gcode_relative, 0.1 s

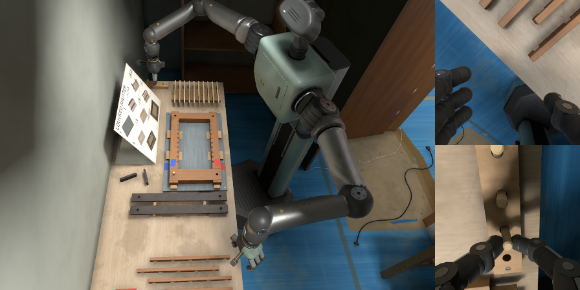R 465 -589 49, -3 -7 -100, -34 -94 7, 4, tips 0 -12 144, 23 95 135, 0 10 146, -23 95 135. L 454 504 136, 0 -1 -100, 36 -93 0, 72, tips 0 46 145, 23 -44 147, 0 -44 146, -23 -44 147. Base. Camera 778 745 1289, -30 -51 -81, -91 40 9

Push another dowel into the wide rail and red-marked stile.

T1 G91 G1 X-0.1 Y2.1 Z10.0 A0.0 B0.0 C0.0 S0.0
T1 M100 (index) 0.0 -2.0 0.8
T1 M100 (ring) 0.0 -2.0 0.8
T2 G91 G1 X0.0 Y0.0 Z0.0 A0.0 B0.0 C0.0 S72.2
